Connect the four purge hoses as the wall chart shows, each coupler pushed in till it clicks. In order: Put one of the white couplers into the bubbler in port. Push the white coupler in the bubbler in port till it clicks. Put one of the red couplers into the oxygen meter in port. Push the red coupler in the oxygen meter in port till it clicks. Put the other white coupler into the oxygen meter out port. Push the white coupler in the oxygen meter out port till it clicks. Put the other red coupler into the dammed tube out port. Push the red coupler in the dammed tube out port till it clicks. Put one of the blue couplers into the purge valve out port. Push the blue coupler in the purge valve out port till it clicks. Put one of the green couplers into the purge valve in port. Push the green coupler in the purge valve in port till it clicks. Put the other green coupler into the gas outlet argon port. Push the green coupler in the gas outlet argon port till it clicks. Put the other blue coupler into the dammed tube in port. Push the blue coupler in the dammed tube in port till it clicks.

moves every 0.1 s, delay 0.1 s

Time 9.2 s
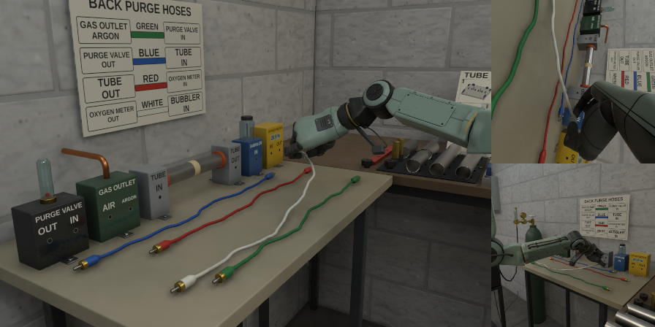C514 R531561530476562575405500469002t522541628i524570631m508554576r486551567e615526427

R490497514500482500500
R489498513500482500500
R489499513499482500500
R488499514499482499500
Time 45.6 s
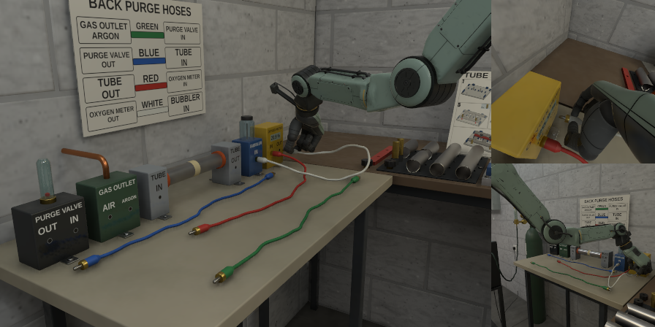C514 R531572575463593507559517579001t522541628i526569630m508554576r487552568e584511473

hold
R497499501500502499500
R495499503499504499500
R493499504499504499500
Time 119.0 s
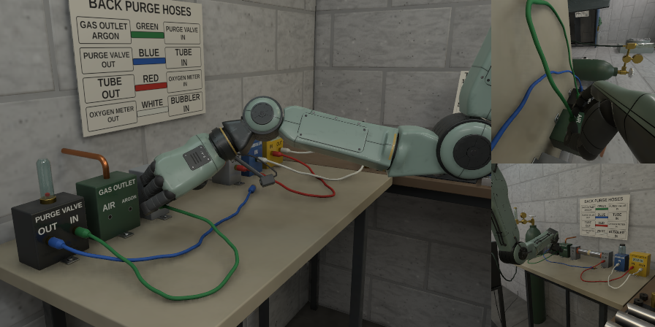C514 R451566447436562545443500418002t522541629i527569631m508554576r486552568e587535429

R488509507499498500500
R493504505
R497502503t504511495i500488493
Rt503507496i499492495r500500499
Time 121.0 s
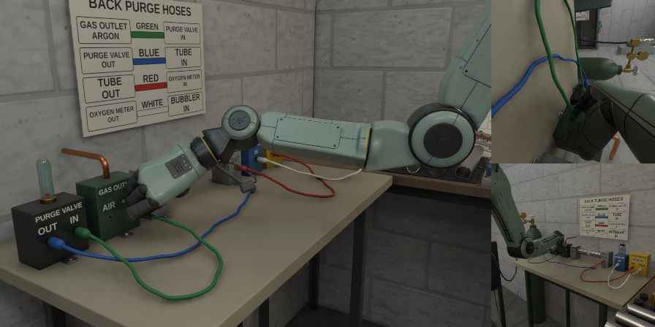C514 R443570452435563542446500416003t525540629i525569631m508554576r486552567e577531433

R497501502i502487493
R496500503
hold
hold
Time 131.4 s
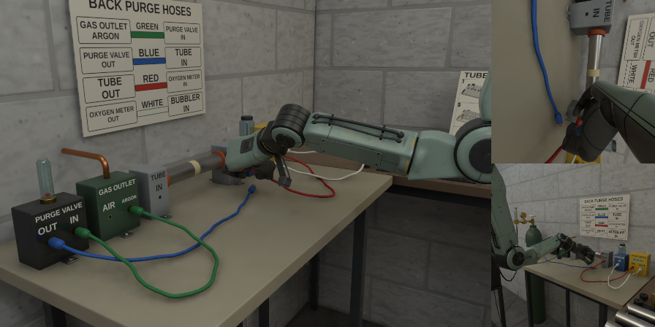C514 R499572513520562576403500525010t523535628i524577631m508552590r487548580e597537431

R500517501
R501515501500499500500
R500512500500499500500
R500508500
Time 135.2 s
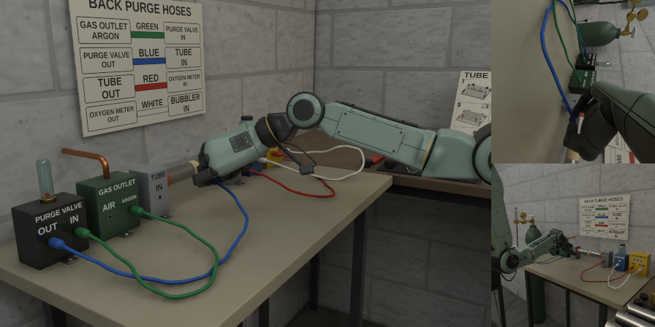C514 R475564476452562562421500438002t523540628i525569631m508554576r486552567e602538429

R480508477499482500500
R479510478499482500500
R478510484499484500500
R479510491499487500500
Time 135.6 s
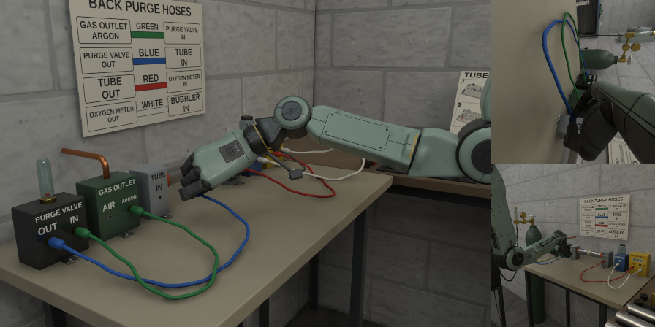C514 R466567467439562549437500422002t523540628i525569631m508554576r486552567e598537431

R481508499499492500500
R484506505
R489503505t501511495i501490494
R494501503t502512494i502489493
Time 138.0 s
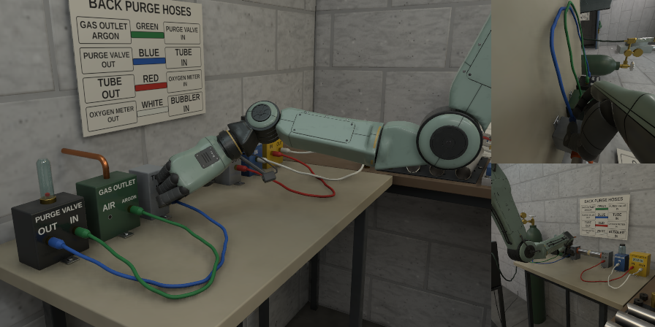C514 R454571469435563542446500416003t523540628i525570630m508555576r486552567e583533438

R495500504
R496500503i502488494
hold
hold
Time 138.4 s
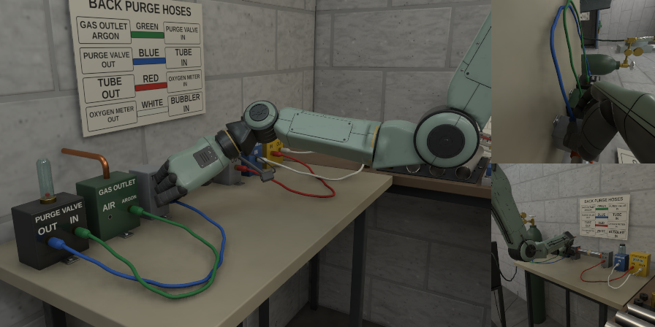C514 R453570470435563542446500416003t523540628i524570630m508555576r486552567e582532438

hold
R498500502t500507497i501494497
R499500501t499500500i500499500
R501501500501500500500t500499500i500501500
R503501498
R507502496t500499500i500501500
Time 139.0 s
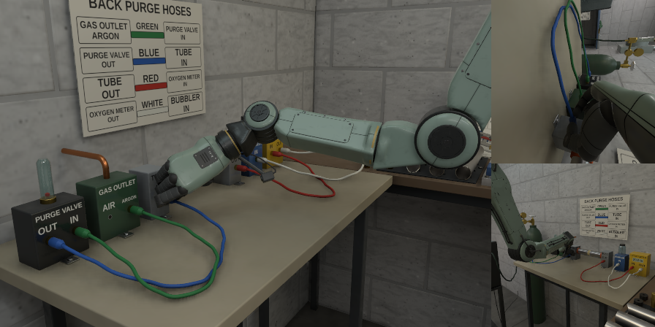C514 R453571470435563543446501416005t523539628i524571631m508555576r486552567e583532438

R510502494500501501500t500499500i500501500
R510502494t501498500i500501500
R507503495t500499500i499503500m500499504r500499503
R503502497t500501500m500498508r500499506
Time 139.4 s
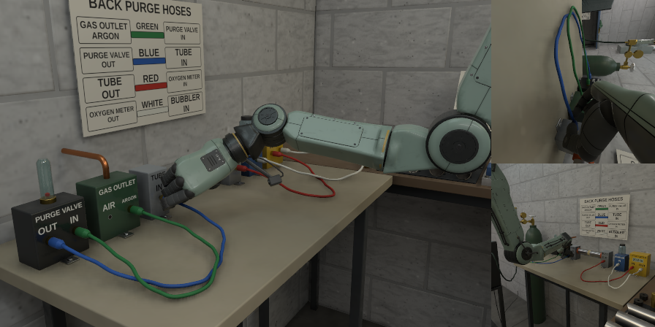C514 R457571468434562543445500416007t523537628i524572631m508555576r486552567e587534436

Ri500502500m500498509r500499506
Rt499501500m500499508r500499507
Rm500500503r500499506
Rt499501500i500498500m500500504r500498505
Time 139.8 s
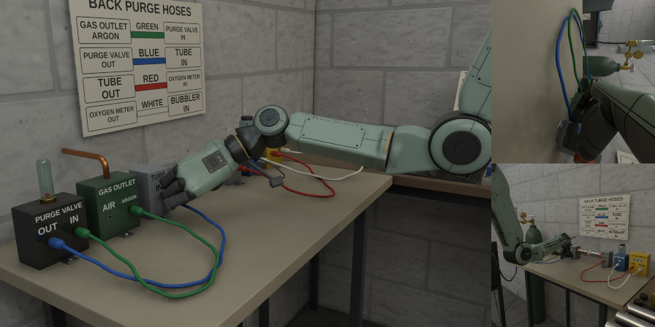C514 R458572467434562543445500416006t522538628i524574631m508552587r487550576e588534435

Rt500504500i500495500r500499503
hold
Rt500504501i501495500
Ri501495500
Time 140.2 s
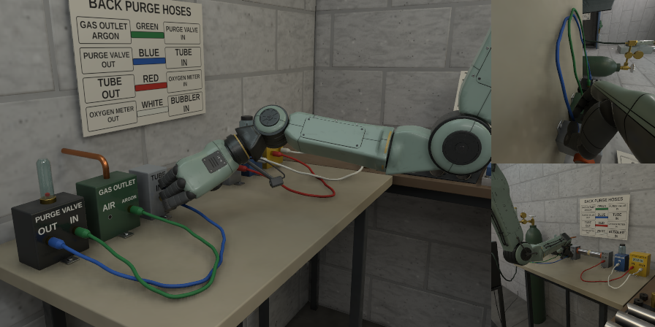C514 R458572467434562543445500416000t522542628i524570631m508552589r487548580e588534435

Rt500503500i501495500
Rt500504500i500495500
Rt500504499i500495499
Rt500501499i500497499
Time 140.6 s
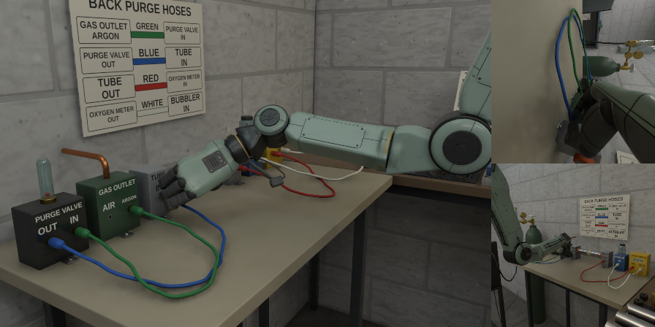C514 R458572467434562543445500416000t522544630i525566632m508552589r487548580e588534435

Rt501508496i502492496m500500498r500500498
Rt502513493i503488492m500500496r500500496
Rt501511494i502490494
Rm500500496r500500496
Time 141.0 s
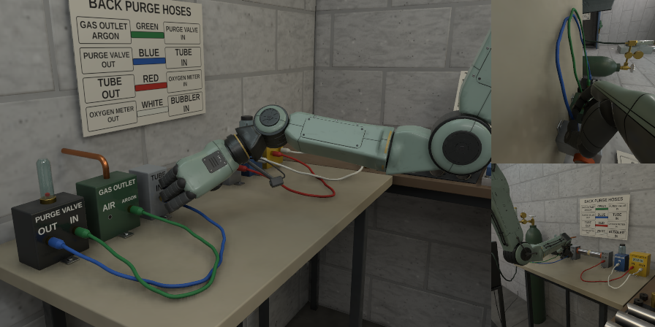C514 R458572467434562543445500416000t524545629i529564631m508552586r487549577e588534435

Rt500510495m500500496r500500497
Rt501511494i501490494m500500496r500500497
R499499500t501512494i502489494m500500496r500501497
R498499501t501510495i501491495m500500496r500501497
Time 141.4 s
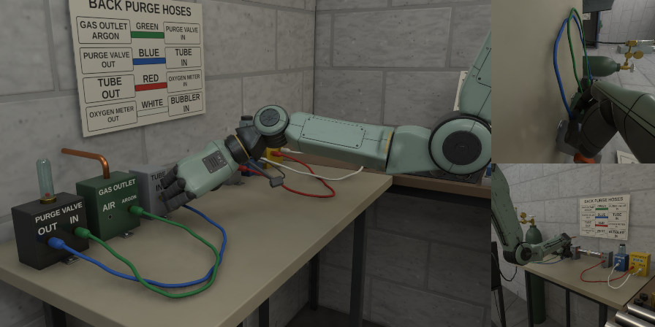C514 R458572467435562543445500416000t523545629i527564631m508552582r487549573e588534435

R497499502m500500496r500501497
R495499504t500511495i497491495m500501497r500501497
R492498505t500513493i500489493m500501498
R490497506t501515492i501487492m500502498r500501498
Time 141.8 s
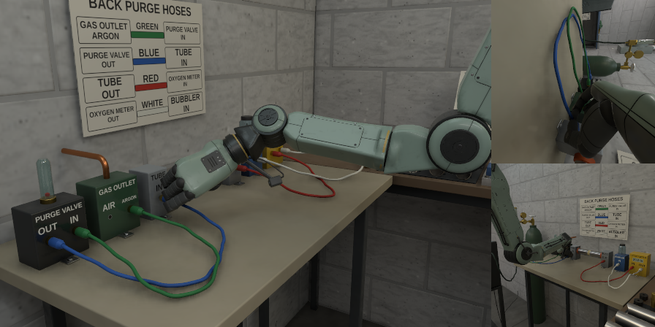C514 R457572468435562543445500416000t524545628i526563630m508553577r487550569e587534436

R491497505t501514493m500501499r500501499
R491496506501500501500t500511495i502490495m500500501r500501500
R493498505t500508497i501493497m500499503r500500502
R495499506t499505499i500496499m500499504r500499504
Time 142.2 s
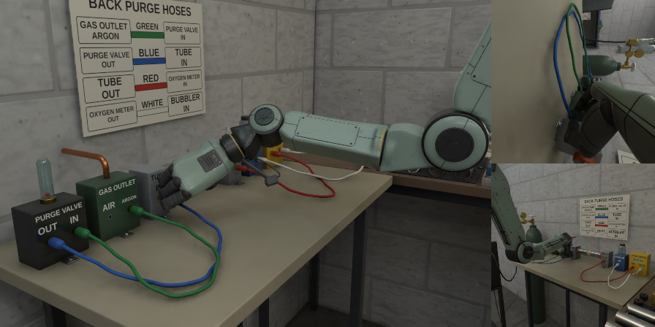C514 R455572468435562543445500416000t524545627i526563629m508553577r487551568e585533436

R495500506t499503500i500497500m500499505r500498504
Rm500500505r500499504
Rm500500504r500499503
R494498505i500497499r500500503
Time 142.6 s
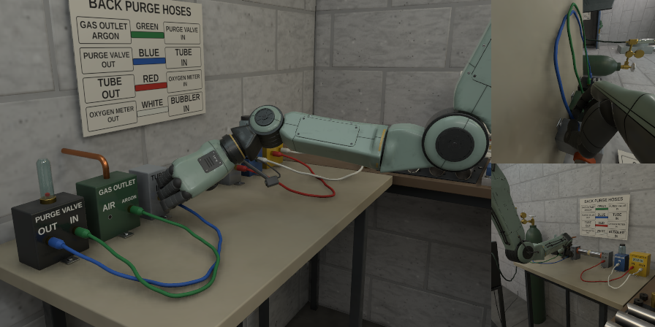C514 R455572468434562543445500416000t524545628i526563630m508553583r487550573e585533437

Rm500500502
Rr500500501
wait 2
R495498504t499501500i500499500r500500501
R497498503t498492502i498511502m500500502r500499502
R499498502t498483504i497523503m500500503r500499504
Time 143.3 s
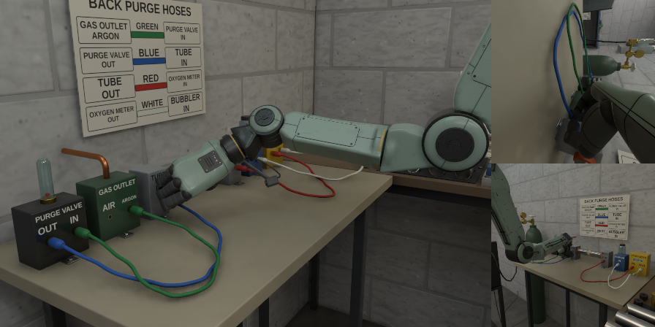C514 R455572468434562543445500416000t524544628i525564629m508553585r487549576e585533437

R501498501t498482502i497520502
R504496498t499485501i498516500m500500502
R505490497m500500502r500500501
R504482497t500496500
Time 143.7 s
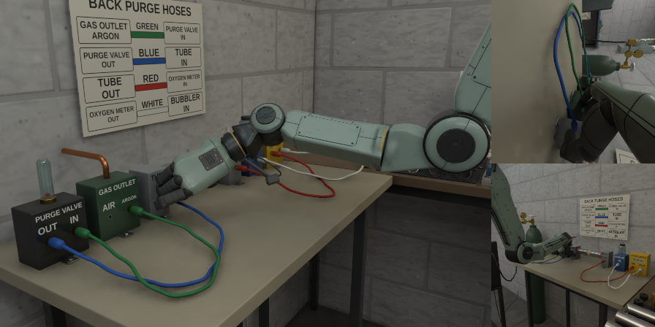C514 R456570468434562543445500416027t522524630i522588632m508553588r487548579e586534436

R505475497t500498500
R508470495499502498500
R512467492498505497500
R516470488496508495500
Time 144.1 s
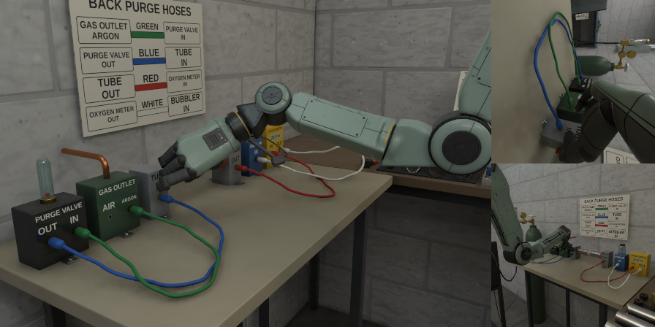C514 R459559466436563544443500418031t522522630i522590632m508553590r487548580e588534435

R520475486494511493500
R522480485493513492500
R523485484492514491500
R524487484492514492500
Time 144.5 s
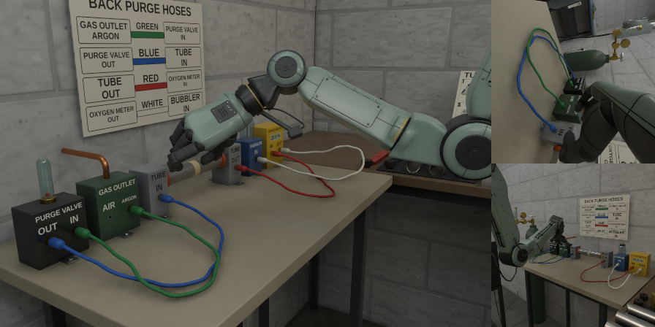C514 R470548459453575547429500430031t522522630i522590632m508553590r487548580e591536431

R524489484492514492500
R523490484491513493500
R521490486491512494500
R516492490493510495500
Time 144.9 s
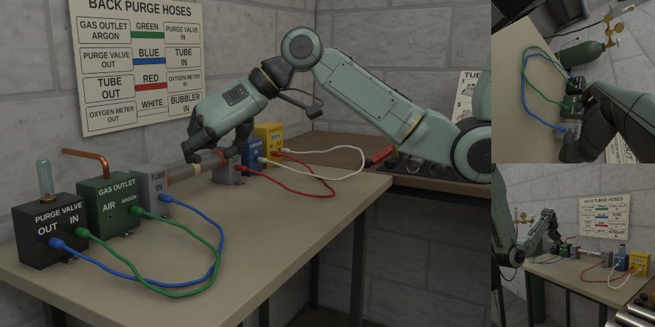C514 R481544453470584545416499445031t522522630i522590632m508553590r487548580e593536429

R510495493496507496500
R505498497
hold
R500500500
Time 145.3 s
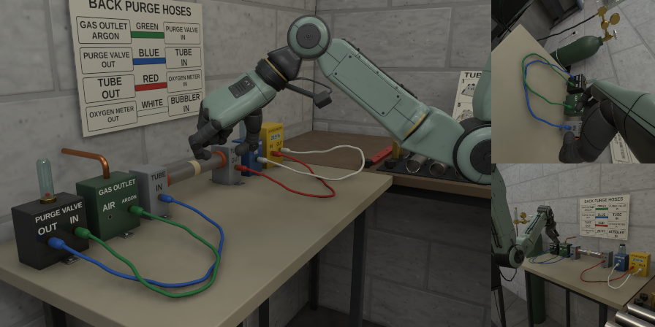C514 R484543451475587543413500451031t522522630i522590632m508553590r487548580e593536428

hold
hold
hold
hold
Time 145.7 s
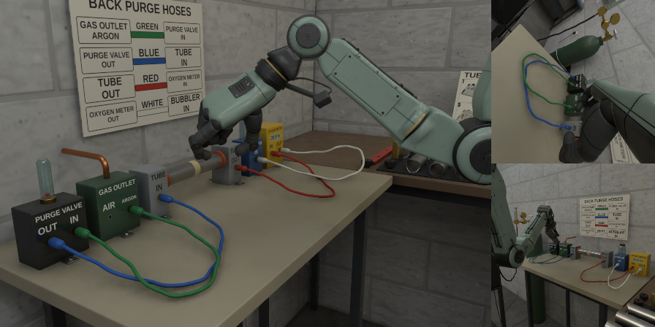C514 R484543451476587543413500450031t522522630i522590632m508553590r487548580e593536428

hold
hold
hold
hold
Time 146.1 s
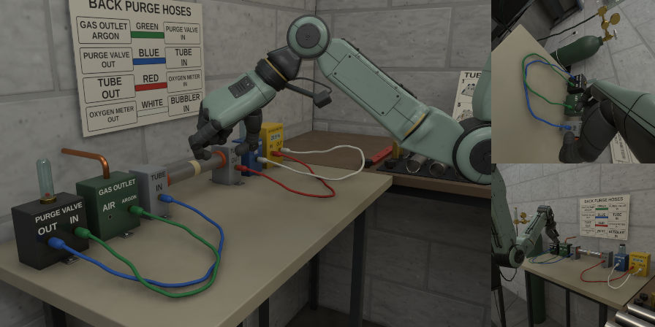C514 R484543451476587543413500450031t522522630i522590632m508553590r487548580e593536428

done
